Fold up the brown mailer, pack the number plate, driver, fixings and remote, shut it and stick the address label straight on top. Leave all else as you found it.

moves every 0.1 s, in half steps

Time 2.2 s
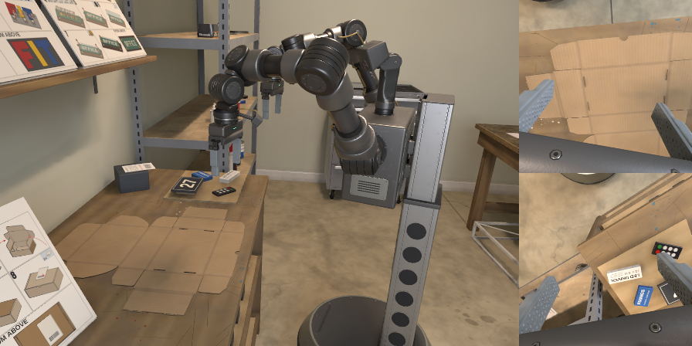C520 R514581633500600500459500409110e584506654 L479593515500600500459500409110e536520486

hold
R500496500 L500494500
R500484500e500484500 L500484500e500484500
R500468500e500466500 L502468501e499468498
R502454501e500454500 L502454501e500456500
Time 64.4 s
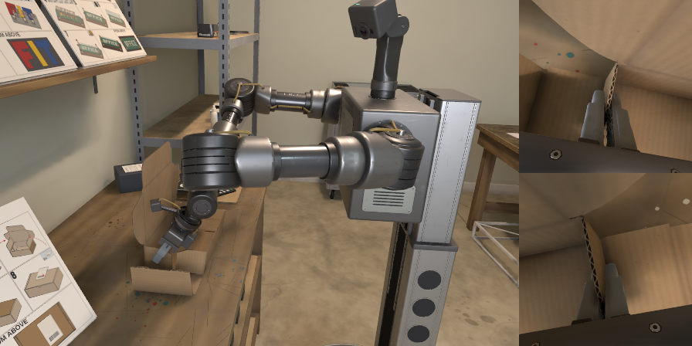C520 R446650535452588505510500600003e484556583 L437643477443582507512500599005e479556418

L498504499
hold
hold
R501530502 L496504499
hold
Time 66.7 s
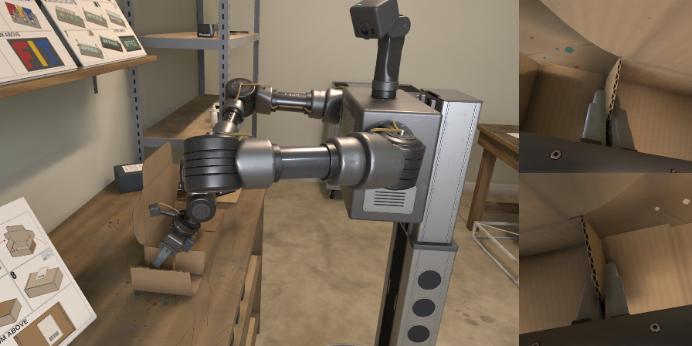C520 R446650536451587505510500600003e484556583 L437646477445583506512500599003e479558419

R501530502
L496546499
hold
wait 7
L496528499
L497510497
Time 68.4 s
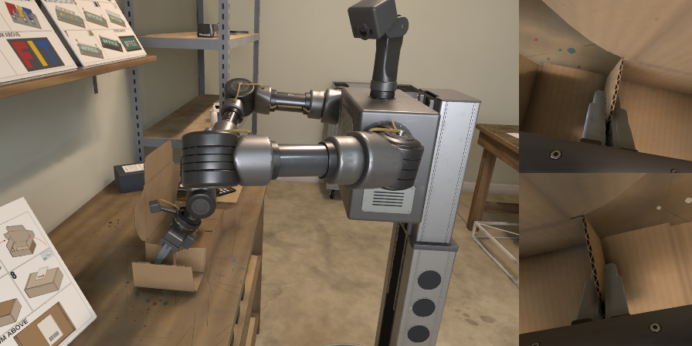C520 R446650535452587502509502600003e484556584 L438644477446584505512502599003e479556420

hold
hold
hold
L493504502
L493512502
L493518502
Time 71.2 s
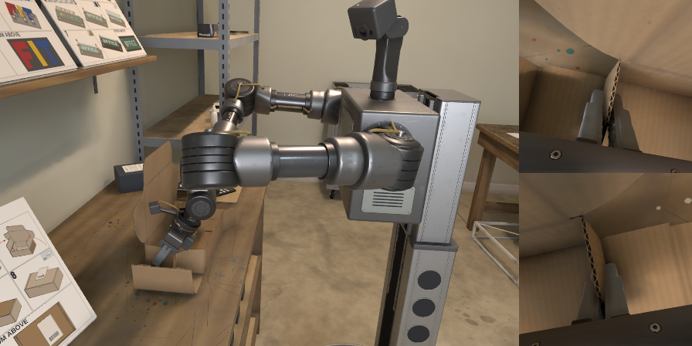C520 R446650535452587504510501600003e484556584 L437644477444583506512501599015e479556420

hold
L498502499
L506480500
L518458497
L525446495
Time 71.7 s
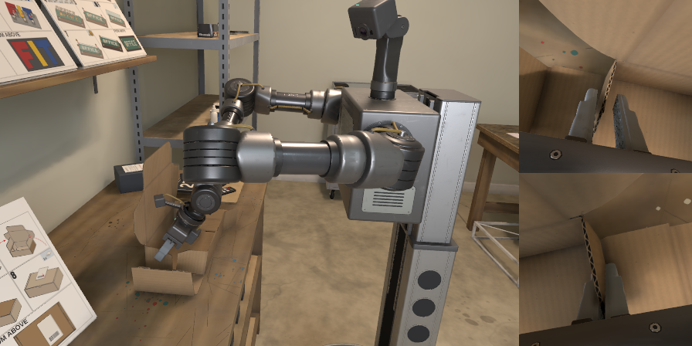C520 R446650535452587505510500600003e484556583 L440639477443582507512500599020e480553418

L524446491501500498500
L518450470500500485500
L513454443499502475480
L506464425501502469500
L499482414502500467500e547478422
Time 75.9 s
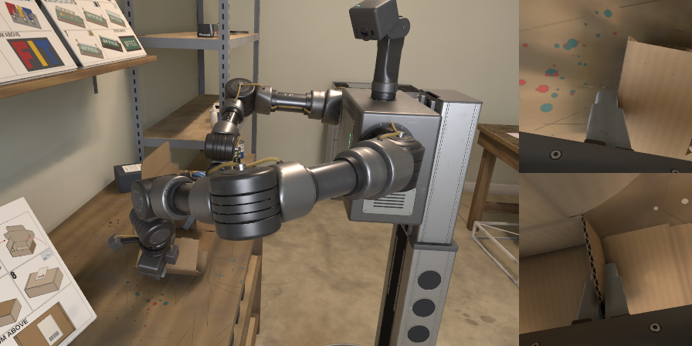C520 R446650536452588505510500599003e484556583 L444641461492586551518451585000e495562389

L503492537521504515500
R499530502 L505494518512502510500
hold
hold
hold
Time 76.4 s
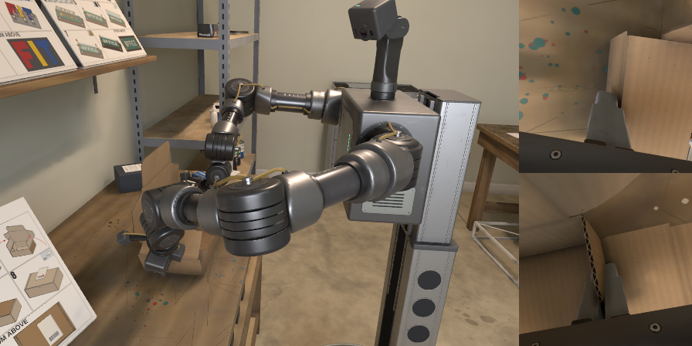C520 R446650536452588505510500599003e484556583 L446639466486580559523445580000e499564385

hold
L497504503501500502540
L496506505502500507540
L497506503501502504540
L496502501499502502539
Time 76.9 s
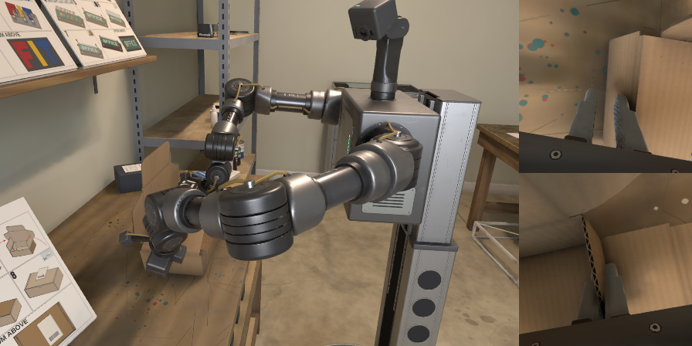C520 R446650536452588505510500599003e484556583 L446640466484579559525445580020e499565384

L496494505501500504500
L496486507502500507500
L497482510501500509500
L496482513501500509500
L497486522501500509500
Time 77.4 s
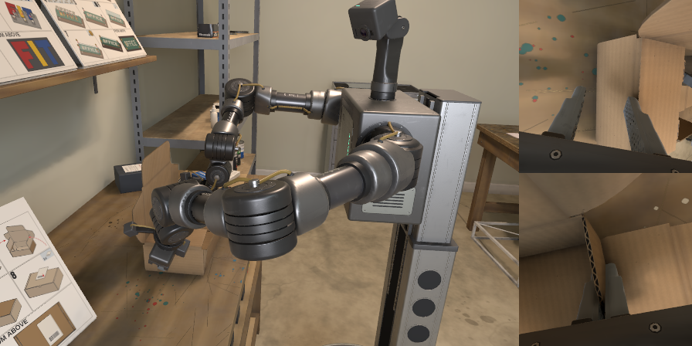C520 R446650536452588505510500599003e484556584 L446635469478577560529446579044e501564383

L498490529503500511528e498494501
L490494539503500511500e486498512
L482496553501502509500
R500530500 L483500570502502507500
L487506582502502507500
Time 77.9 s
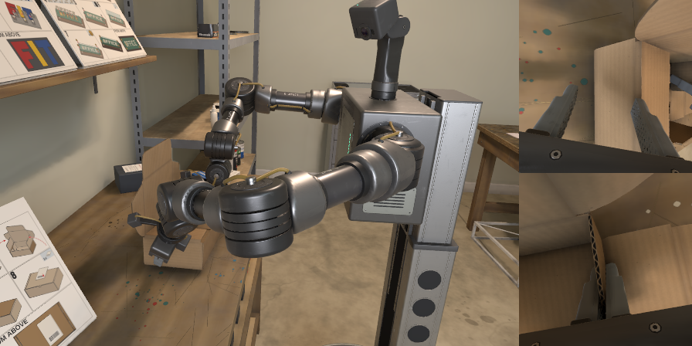C520 R446650539452588505511501599004e484556587 L444633473471575559532450580060e499564384

L492516575493498508500
R494504505500500500500 L494504505500500500500 B500500500
L493502502503502497504
L491506508
hold
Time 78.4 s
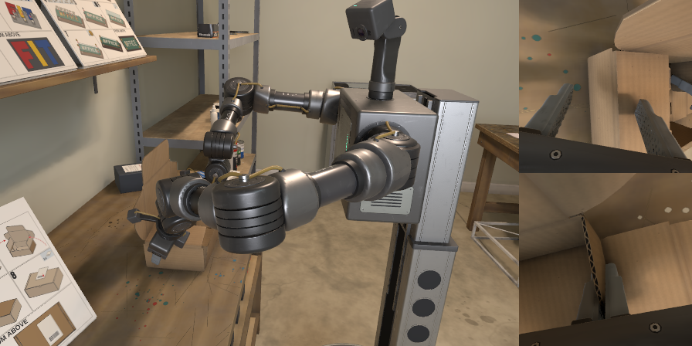C520 R445650541452587506512500599003e484555587 L443633476471576559534451580063e498564386

R502504494
L499502496
L499504498
hold
L499502502
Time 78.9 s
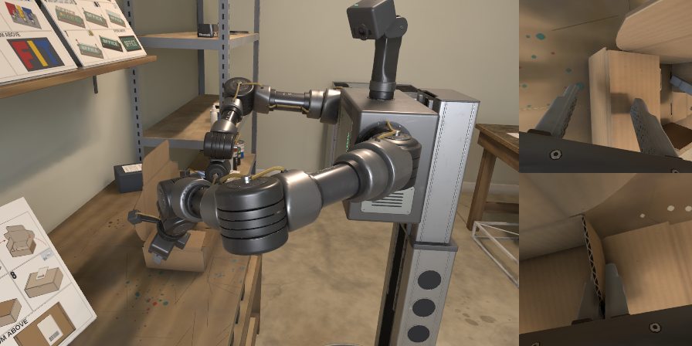C520 R445650540452587506512500599003e484555586 L443633475470575558533451581059e499564385

R500504500
R500506500 L501502504500500500513
R500510500 L505506510502500499500
R500518500 L511510518505498497500
R500524500 L508508521505498497500
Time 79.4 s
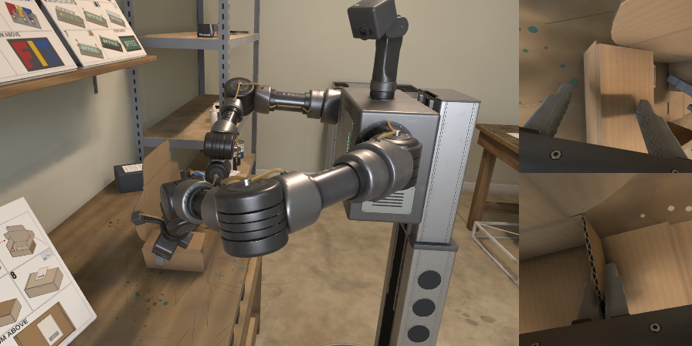C520 R445650540451587506512500599002e484556586 L445634477470574560532448580072e498565386

R500532500 L502504520
L498504512
hold
hold
hold
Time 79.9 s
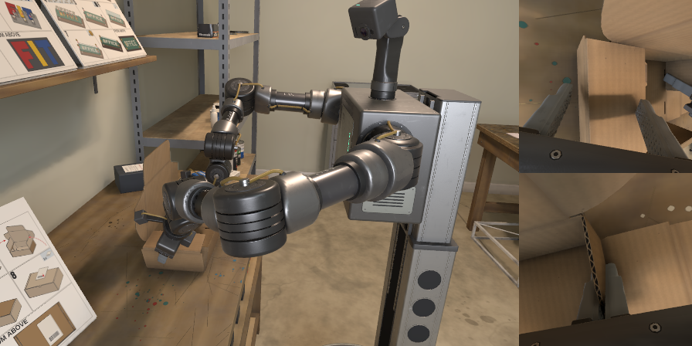C520 R445650540451587506512500599002e484556586 L445634479470574560532448579072e497566387

L490500514500502500500
L485498527
L486500540500502500500
L488506540498500501500
L492514527488494505500
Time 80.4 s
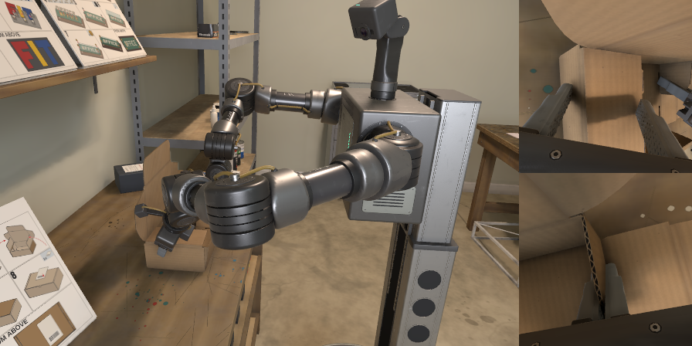C520 R445650540451587506512500599002e484556586 L444634487470575559533450580072e493566392

L491518508479488508500
L490520499472486510500e471476541
L488518498470486510500e467470553
L487520496472484510500e466474556
L484522491472484510500e470482558
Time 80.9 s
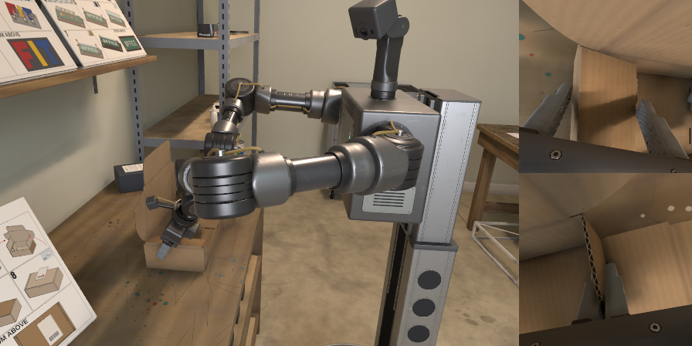C520 R445650540451587506512500599002e484556586 L442638487456582535525473593073e486561403

L483524486472482510500
L481524486472482510500
L477524485471482512500
L474522482473482513500
L480518483483488509500
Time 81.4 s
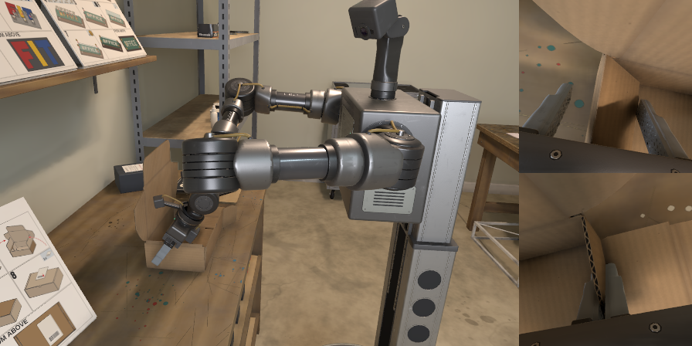C520 R445650540451587506512500599003e484556586 L438643483444582508511498599072e479558420

L488508492493494504500
hold
L494504498498500499460
L496504499498500499460
L496504499499500498460
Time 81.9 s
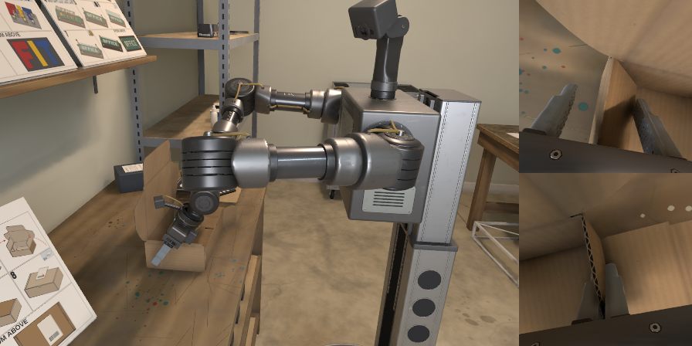C520 R445650540451587506512500599003e484556586 L438643482443582506510500599065e478558423

L496504501501500498460
L494504500500500500460
L495504496500498500471
R499532502 L494504492498498499500
hold
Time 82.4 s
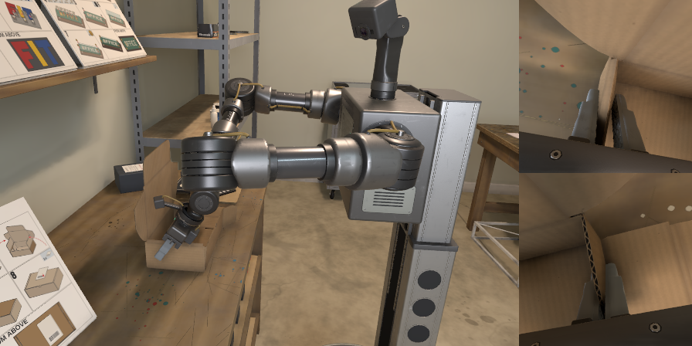C520 R445650540451587506512500599003e484556586 L438643483443582506510499599016e478558423

hold
hold
hold
hold
hold
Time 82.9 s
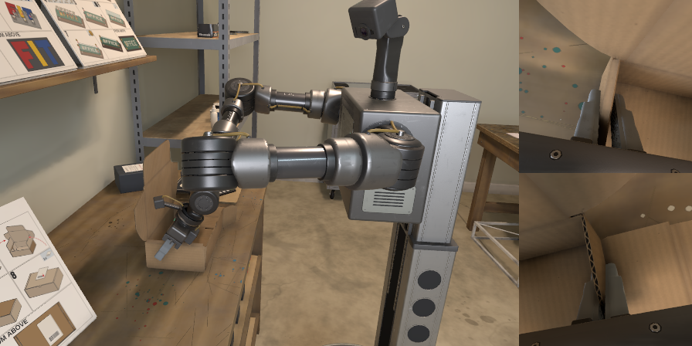C520 R445650540451587506512500599003e484556586 L438643482443582506510500600013e478558423

hold
hold
hold
hold
hold
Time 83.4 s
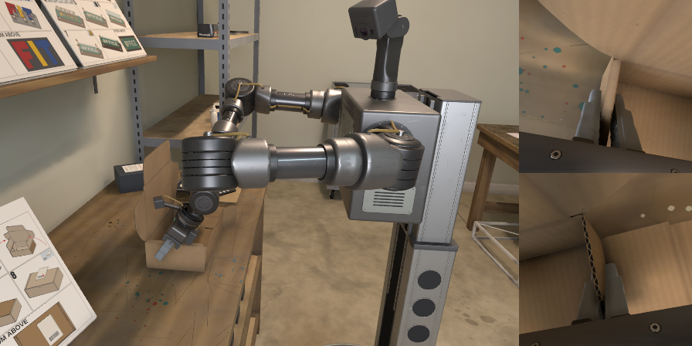C520 R445650540451587506512500599003e484556586 L438643482443582506510500600012e478558423

hold
hold
hold
L495504503500500500490
hold
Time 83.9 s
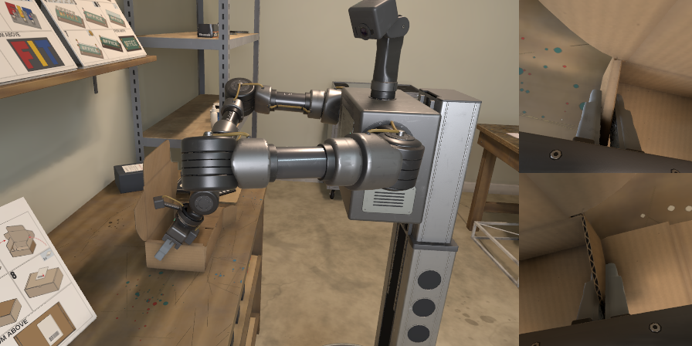C520 R445650540451587506512500599003e484556586 L438643482443582506510500600010e478558423

hold
L495504503500500500497
hold
hold
hold
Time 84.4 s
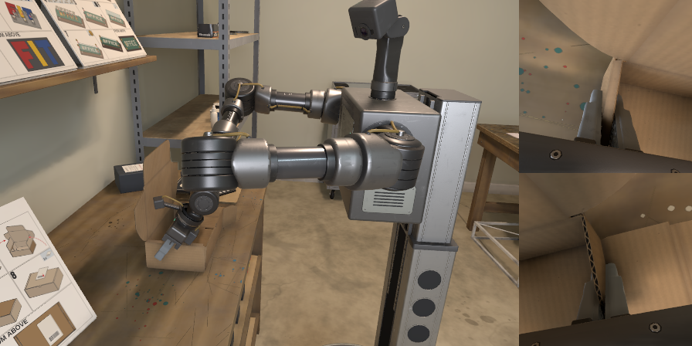C520 R445650540451587506512500599003e484556586 L438643482443582506510500600009e478558423

hold
hold
L494502505500500500495
hold
hold
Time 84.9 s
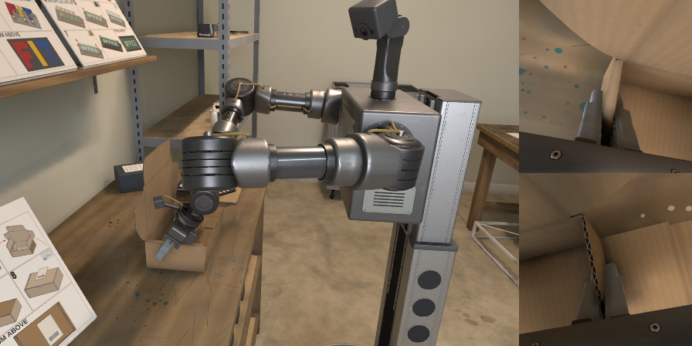C520 R445650540451587506512500599002e484556587 L438643482443582505510500600009e478558423

hold
hold
hold
L495512503
L496520501
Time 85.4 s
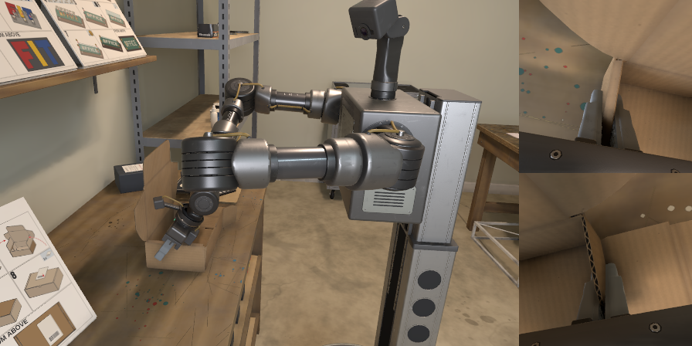C520 R445650540451587506512500599002e484556586 L438643482443582506510500600009e478558423

L496526501
L496536501
L496544501
L496550501
L496552501
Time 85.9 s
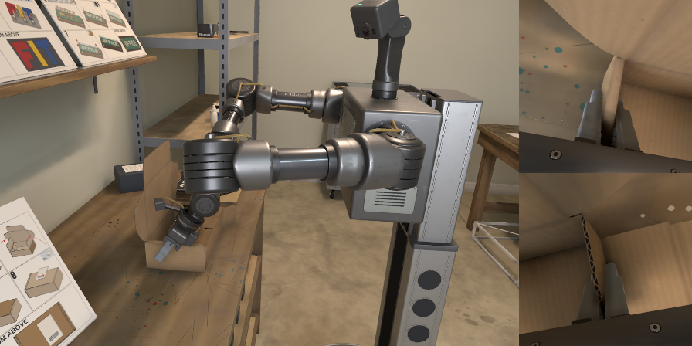C520 R445650540451587506512500599002e484556586 L438644482442581505510500600009e478560423

L496554501
L494552500
L493550502
hold
hold
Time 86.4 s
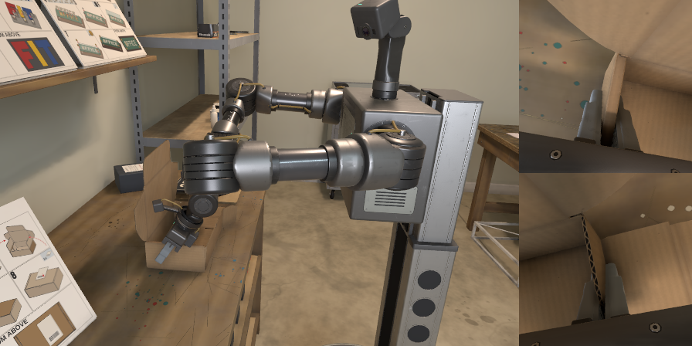C520 R445650540451587506512500599002e484557586 L438645482445583505510500600009e478560423

hold
hold
hold
R500526500 L491538501
R500518500 L491530501
R500510500 L493528502
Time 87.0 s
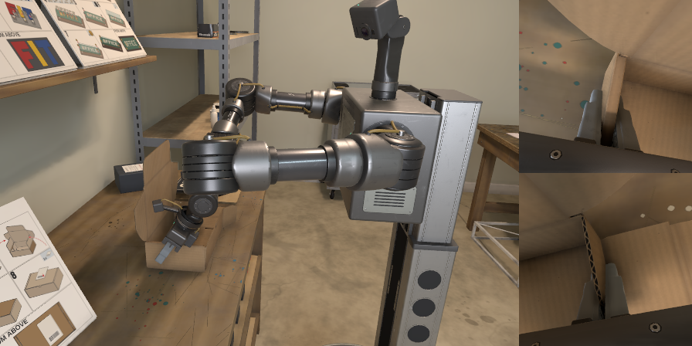C520 R445650540451587506512500599002e484556586 L438646482445584505510500600009e478560423

R500502500499498496521
hold
R498502499
hold
hold
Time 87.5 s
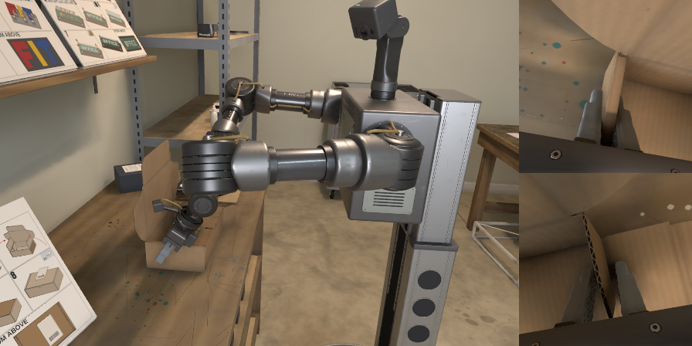C520 R446650540452588505511500599023e484556587 L438646482445584505510500599009e478560423

hold
R498498499
R515472498499500498500
R533444495497500495500
R543428496496498493500
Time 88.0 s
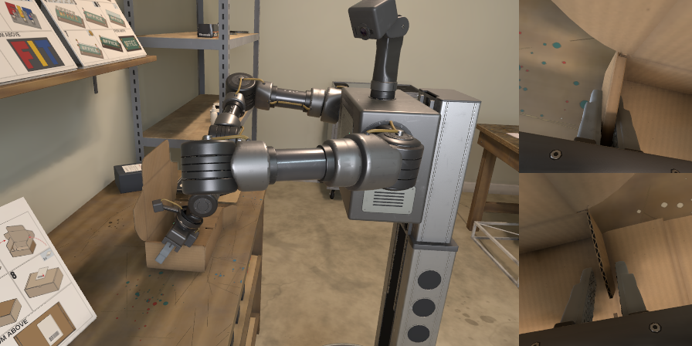C520 R450643539453588504511501599023e485551588 L438646482445584505510500599009e478560423

R543428496496498493500
R534442498498498493500e512444508
R521460498
R509480499499500496500
hold
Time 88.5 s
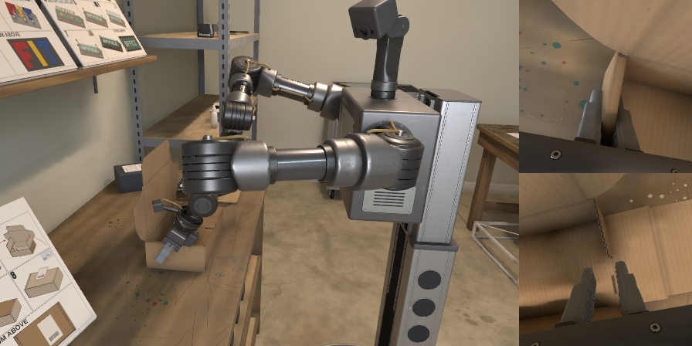C520 R459629538457590501509503600023e488539591 L438646482445584505510500599009e478560423

hold
hold
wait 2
R494506500
R492508500
hold
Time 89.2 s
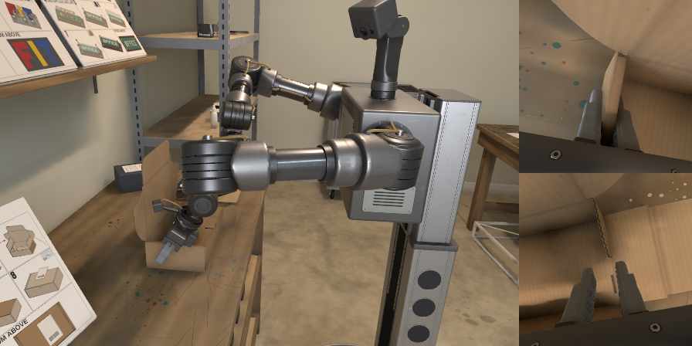C520 R458630538457590501509503600023e487539591 L438646482445584505510500599009e478560423

hold
R494504500
hold
R500502500500500500476
R531494507499500498500e508470507
R566484516495498494500e518448510
R587484523496498493500
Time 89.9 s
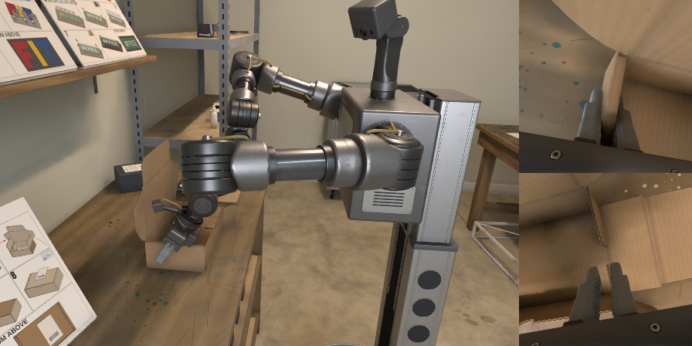C520 R466628540458591500509504600005e489534592 L438646482446584505510500599009e478560423

R588494521497498491500
R577522513497498491500
R561554506497498491500
R539582495497498491500
R517590491497498491500
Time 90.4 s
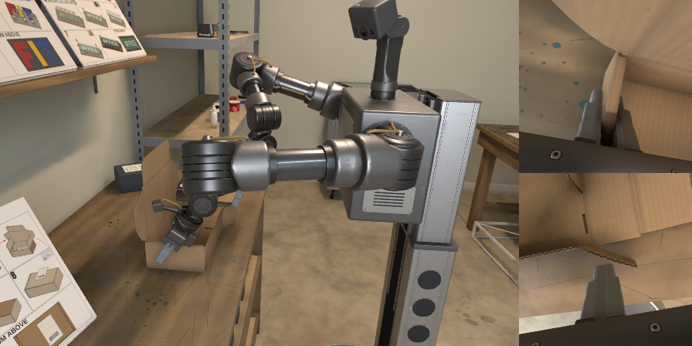C520 R485636543465593496508507599000e488538592 L438646482446584505510500599009e478560423

R507578490498500493500e483564493
R501556496497500495500e491548508
R486530517489496495500e508550578
R469512539480494492500
R452504546471492491500
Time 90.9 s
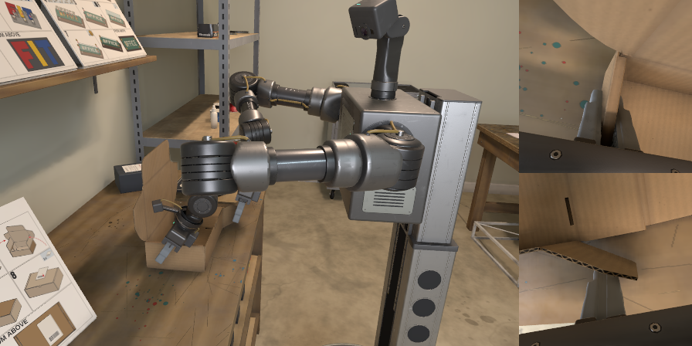C520 R484648545471595488506515599000e488553606 L438646482446584506510500599009e478560423

R441502536466492489500
R433502519466492489500
R434500503467492490500
R436500484476496490500
R438500470486498490500
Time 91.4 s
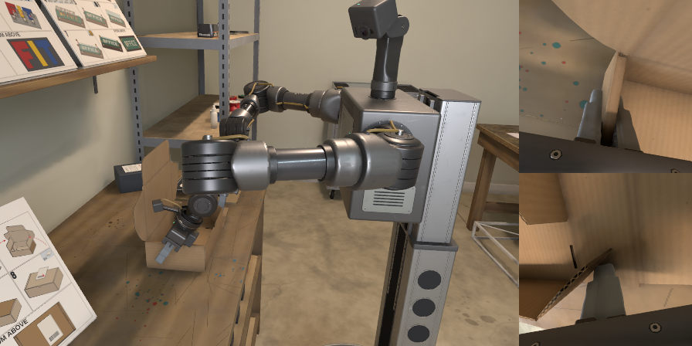C520 R469648549481590461503540591000e499563630 L438646482446584505510500599009e478560423

R450500453495500488500
R461502444498500487500
R476502442500500487500e466498439
R491502447499500489500e473494446 Le499518502
R503502449499502489500
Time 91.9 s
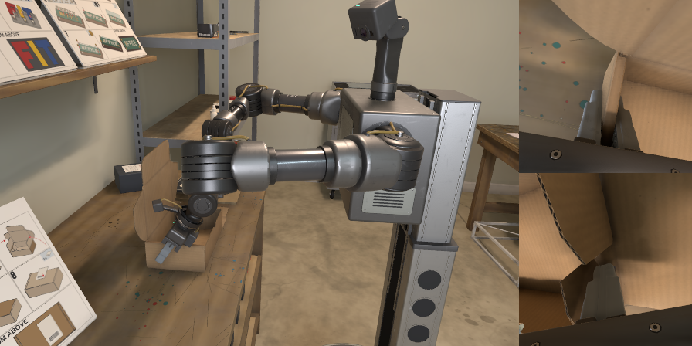C520 R462648535492591459507542591000e492563616 L438646482446584505510500599009e478560423

R512502454499502489500
R520504462
R521504471499500498500
R520504481
R511504493
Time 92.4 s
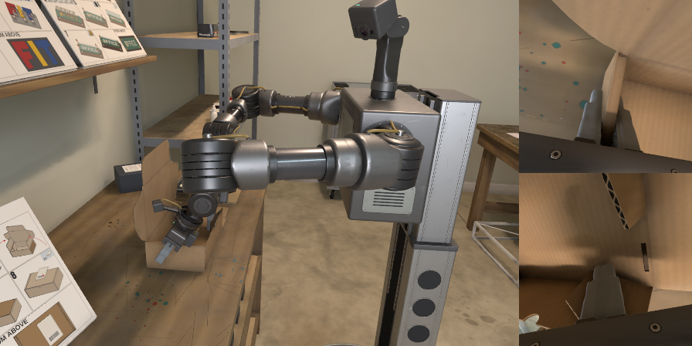C520 R467648526495591458509542590000e489564610 L438646482446584505510500599009e478559423

R483504516499500502500
R455504543501500504500
R460504563501500509500
R476502572503498511500
R485496581511500505500
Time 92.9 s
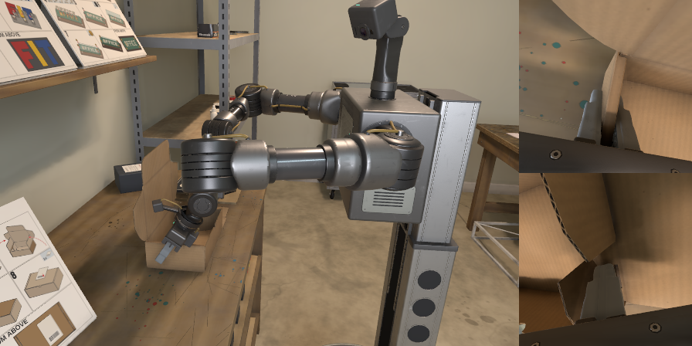C520 R461648538490591459506542591000e493563619 L438646482446584505510500599009e478559423

R488490586520500498500
R487488590525502493500e509452513
R486492594528502492500e505452504
R486494594528502492500
R486498594526500491500
